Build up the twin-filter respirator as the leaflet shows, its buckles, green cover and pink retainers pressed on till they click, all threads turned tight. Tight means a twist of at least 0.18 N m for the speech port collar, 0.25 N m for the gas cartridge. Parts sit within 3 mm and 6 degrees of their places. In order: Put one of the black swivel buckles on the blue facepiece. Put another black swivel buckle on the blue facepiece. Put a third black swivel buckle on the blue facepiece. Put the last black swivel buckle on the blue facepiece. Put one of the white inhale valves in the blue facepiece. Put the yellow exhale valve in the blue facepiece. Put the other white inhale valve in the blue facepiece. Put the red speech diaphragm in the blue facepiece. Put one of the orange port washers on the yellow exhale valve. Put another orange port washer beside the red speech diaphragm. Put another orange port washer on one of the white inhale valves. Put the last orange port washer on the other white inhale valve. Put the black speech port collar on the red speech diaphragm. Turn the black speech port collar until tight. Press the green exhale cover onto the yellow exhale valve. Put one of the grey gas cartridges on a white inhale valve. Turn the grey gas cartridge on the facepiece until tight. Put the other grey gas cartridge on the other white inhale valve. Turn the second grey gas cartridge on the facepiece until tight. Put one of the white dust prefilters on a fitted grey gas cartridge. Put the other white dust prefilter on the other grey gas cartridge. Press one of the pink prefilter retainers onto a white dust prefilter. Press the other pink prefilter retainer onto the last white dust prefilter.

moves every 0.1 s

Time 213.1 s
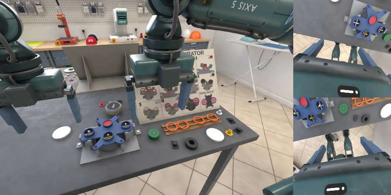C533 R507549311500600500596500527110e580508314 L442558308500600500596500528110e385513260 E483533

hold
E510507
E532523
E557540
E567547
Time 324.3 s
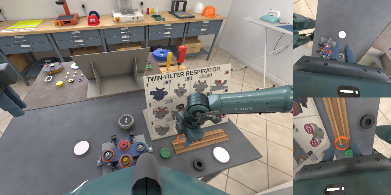C545 R536627316500600500526500403046e604547298 L417567305500600500459500591017e367530253 E500545

R444485489
R443485489e453498526
R444486489e450496523
R446488490
R449491491
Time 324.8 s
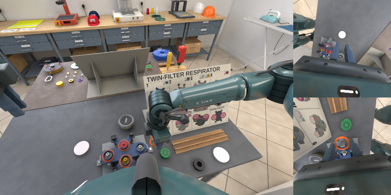C545 R507620311500600500526500403046e579546311 L417568306500600500459500591017e367530253 E500545

R460501493
R474511495
R488516497
R497515499
R500510500
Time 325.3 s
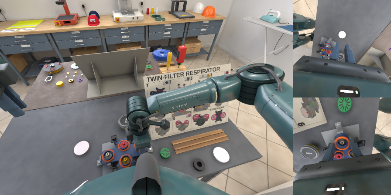C545 R494624309500600500525500403046e566551313 L417568305500600500459500591017e367530253 E500545

hold
hold
hold
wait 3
R500501500
R500503500
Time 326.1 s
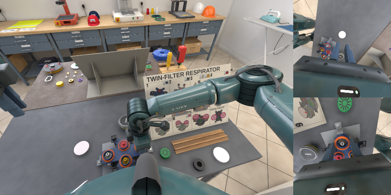C545 R494625309500600500526500403046e566551313 L417568305500600500459500591017e367530253 E500545

R500506500
R500507500
R500507500
R500507500
R500505500
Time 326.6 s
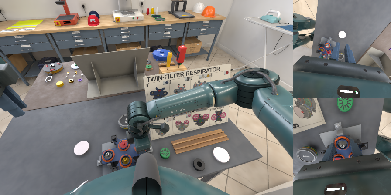C545 R494629309500600500526500403046e566553313 L417568305500600500459500591017e367530253 E500545

hold
hold
R500500500500500500506
hold
hold
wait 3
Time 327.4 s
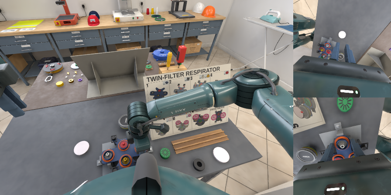C545 R494629309500600500526500403052e566553313 L417568305500600500459500591017e367530253 E500545

R500489500
R503478499500498500500
R516474497500491500500
R532478494500483500507
R548489491500479500500
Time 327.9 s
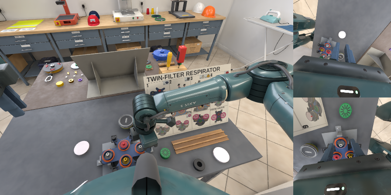C545 R501620307500600501538501407055e573547312 L417568305500600500459500591017e367530253 E500545

R555500489500478500500
R558506488500477500500
R558507488500476500500
R557507488500476500500e551490469
R557507488500477499500e549491464
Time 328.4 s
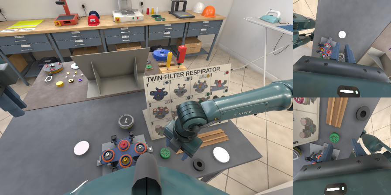C545 R530621301499600501572501431059e602543299 L417568305500600500459500591017e367530252 E500545

R555509489500478499500e547495459
R551512490500479499500e541499458
R538516492500482499500e527500469
R524519495499486500500e515503481
R511517498499492500500
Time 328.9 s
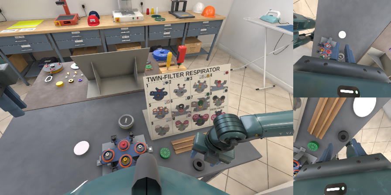C545 R553629296499600500592501460059e620542282 L417568305500600500459500591017e367530253 E500545

R503514500500498499500
R500507500
hold
R500500500
hold
hold
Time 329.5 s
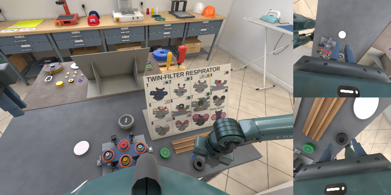C545 R554632296500600500592500461059e619544282 L417567305500600500459500591017e367530253 E500545

R499509500
R499517500
R500519500
R500516500
R499513500
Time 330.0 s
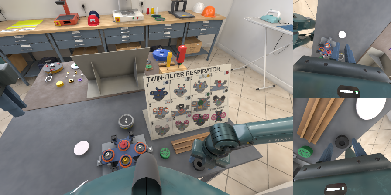C545 R554639296500600500592500461059e618548284 L417567305500600500459500591017e367530253 E500545

R499510499
R500506500
hold
hold
R500499500500500500479
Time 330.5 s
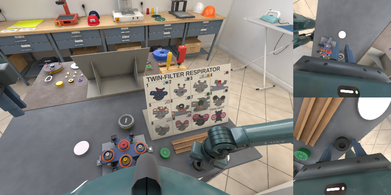C545 R554642296500600500592500461059e617549284 L417567305500600500459500591017e367530253 E500545

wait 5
R500500500500500500493
R500500500500500500504
hold
hold
hold
hold
R499492500500498500500
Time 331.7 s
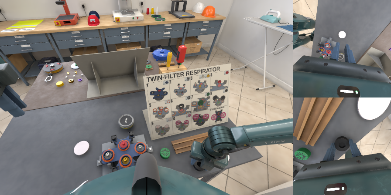C545 R554642296500600500592500461043e617549284 L417567305500600500459500591017e367530253 E500545

R496483501500495500500
R484477503500487500500
R469475506500478500500
R454477509500472500500e462488539
R444481511500469500500e450489544
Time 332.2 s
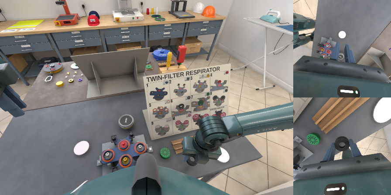C545 R541631298500600500599500490043e609544294 L417567305500600500459500591017e367530253 E500545

R439483512500468500500e443490542
R439485512500467501500
R438485512500466501500
R439485512500467501500
R439485512500467500500
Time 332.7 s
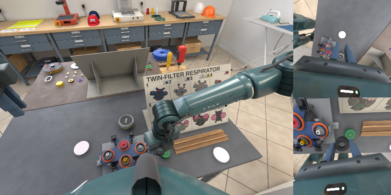C545 R509623305500600500588500548043e578540311 L417568305500600500459500591017e367530253 E500545

R439485512500467500500
R440488511501468501500
R444492510501469501500
R457501508500473501500
R473510506500479501500
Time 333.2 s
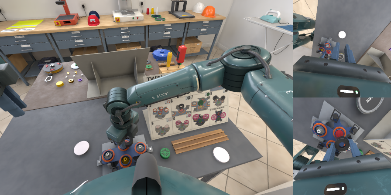C545 R480618311501600499549500587043e551541314 L417568305500600500459500591017e367530253 E500545

R488517503501488501500
R496519501501495500500
R500512501
R501505500
hold
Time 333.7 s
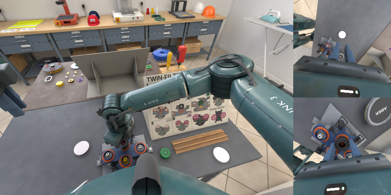C545 R477624312500600500538500592043e547545313 L417568305500600500459500591017e367530253 E500545

hold
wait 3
R499500500
R499501500
R499504500
R500505500
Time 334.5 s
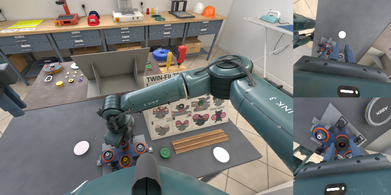C545 R477625312500600500538500592043e547545313 L417568305500600500459500591017e367530253 E500545

R500504500
hold
hold
R500501500500524500500
R500501501499548500500
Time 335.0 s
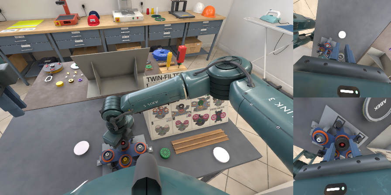C545 R477626312500600500558500582043e547546313 L417568305500600500459500591017e367530253 E500545

R500501501499558500500
R500501501500559500500
R500501501500560500500e501500500
R500501501499559500500
R500501501499558500500
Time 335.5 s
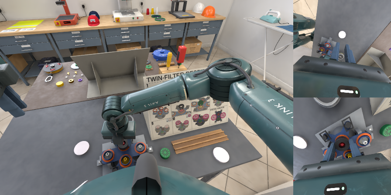C545 R477626312500600500599500489043e547547313 L417568306500600500459500591017e367530253 E500545

R500501501500559500500
R501501501500559500500
R501501501500558500500
R501501501500559500500
R501501501499559500500
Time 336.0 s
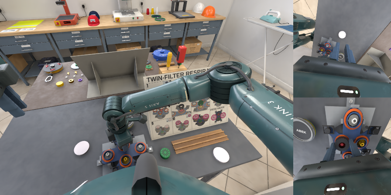C545 R477626312499600500538501408043e548549313 L417568305500600500459500591017e367530253 E500545

R501501501499559499500
R501501500499559499500
R501501500499559499500
R501501500499560500500e501502500
R501501500499559500500
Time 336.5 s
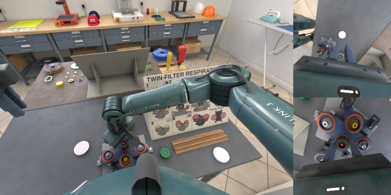C545 R477626312500600501437500422043e549551313 L417568305500600500459500591017e367530253 E500545

R501501500499559500500
R501501500499559500500
R501501499499559500500
R501501499499559500500
R501501499499559500500
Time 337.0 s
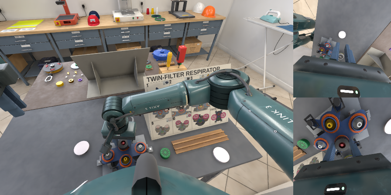C545 R477626312500600501401500517043e549554313 L417568305500600500459500591017e367530253 E500545

R500501499499559500500
R500501499499559500500
R500500499499559500500
R500500500499555500500
R499500500500536500500
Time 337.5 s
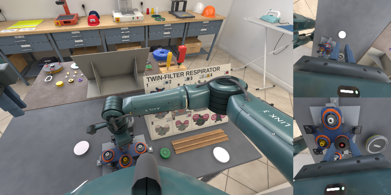C545 R477626312501600500462500593043e550558312 L417567305500600500459500591017e367530253 E500545

hold
hold
R500500500
R500500500500500501510
hold
hold
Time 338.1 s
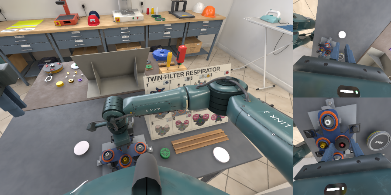C545 R477626312500600500467500594053e551559312 L417568305500600500459500591017e367530253 E500545

hold
R500500500500496499500
R500500500500475500500
R500500500500452500500
R500500500500441500500
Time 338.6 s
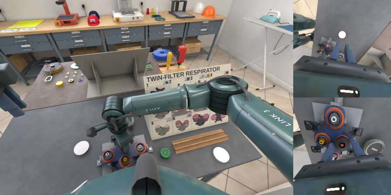C545 R477626312500600500437500577053e550557312 L417568305500600500459500591017e367530253 E500545

R500500500500439500500e497489502
R500500500501439500500
R500500500501438501500
R500500499500438501500
R500500500500438500500
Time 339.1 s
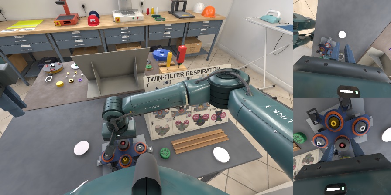C545 R477626312500600500402500478053e549553313 L417568305500600500459500591017e367530253 E500545

R500500500500438500500
R500500500500438500500
R500500500501439501500
R500500500501438501500
R500500500500438500500
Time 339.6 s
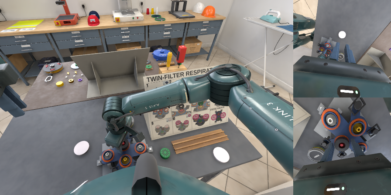C545 R477626312500600501478500403053e549550313 L417568305500600500459500591017e367530253 E500545

R500500500500438500500
R500500500500438500500
R500500500501438500500
R500500500500438501500
R500500500500438501500
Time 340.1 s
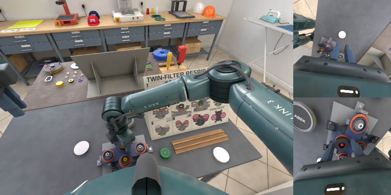C545 R477626311500600500578500437053e548548313 L417568305500600500459500591017e367530253 E500545

R501500500500438500500
R500500500501438500500
R500500500501439500500
R500500500500439500500
R500500500500438500500
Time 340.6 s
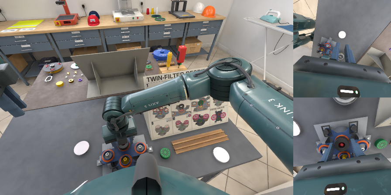C545 R477626311500600500590500543053e547547313 L417568305500600500459500591017e367530253 E500545

R499500500500438500500
R500500500500438500500
R500500500500443500486
R500500500500463501500
hold
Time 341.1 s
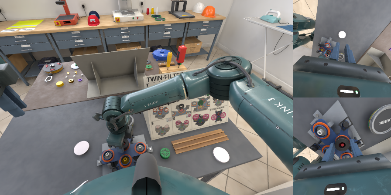C545 R477626312500600500514500599043e547546313 L417568305500600500459500591017e367530253 E500545

R500500500500498500500
hold
R500500500500500500494
hold
hold
R500501500500525500500
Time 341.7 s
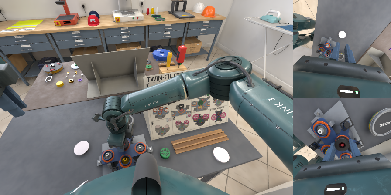C545 R477626312500600500516500599042e547546313 L417568305500600500459500591017e367530253 E500545

R500501500500550500500e500500500
R500501500500561500500
R500501500500562499500
R500501500499562499500
R501501500499562500500
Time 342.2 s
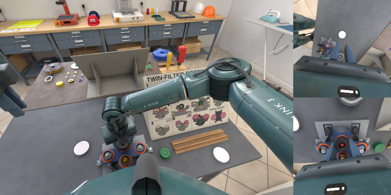C545 R476627311500600500595500532042e547547313 L417568305500600500459500591017e367530253 E500545

R501501501500562500500
R500501501499562499500
R500501500499562500500
R500501500499562500500e500501500
R500501500499562500500
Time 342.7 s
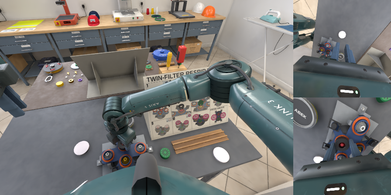C545 R477627312500600500570500429042e548548313 L417568305500600500459500591017e367530253 E500545

R500501500499562499500
R500501500499562500500
R500501500499561500500
R500501500499561500500
R500501500499562500500
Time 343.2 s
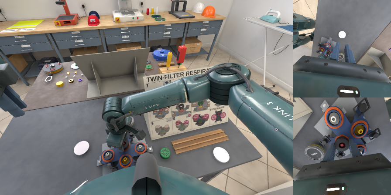C545 R477627312500600501467501406042e548550313 L417568305500600500459500591017e367530253 E500545

R500501500499563500500
R500501500499562500500
R500501500499562501500
R500501500499561501500
R500501500499561501500
